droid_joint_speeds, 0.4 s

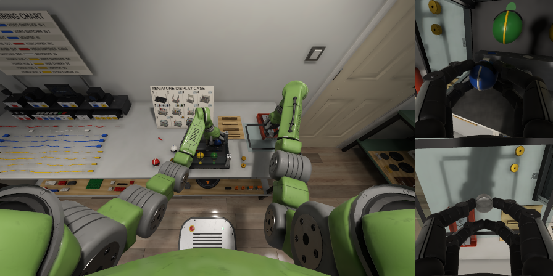R joints 17 12 65 33 56 -143 -51, 568 -347 222, 0 0 -100, 0 100 0, 20, tips 18 -17 145, 18 19 146, -18 5 141, -18 -4 141. L joints -20 29 10 63 160 116 73, 572 -63 97, -1 -34 -94, 1 94 -34, 27, tips 18 21 146, 18 -22 146, -18 -22 146, -18 21 146. Torso joints 782. Base. Head 0 55. Camera 108 -2 818, 57 0 -82, 0 -100 0

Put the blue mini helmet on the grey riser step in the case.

[0.00, 0.00, 0.00, 0.00, 0.00, 0.00, 0.00, 0.96, 0.000, 0.000, 0.000, 0.000, 0.000, 0.000, 0.000, 0.000, 0.000, 0.000, 0.000, 0.000, 0.00, 0.01, -0.01, -0.02, 0.02, -0.03, 0.01, 0.90, 0.001, 0.007, 0.004, 0.000, -0.010, 0.005, 0.000, -0.008, 0.003, 0.000, 0.012, 0.005, 0.000, 0.000, 0.000, 0.000, 0.00, 0.00]
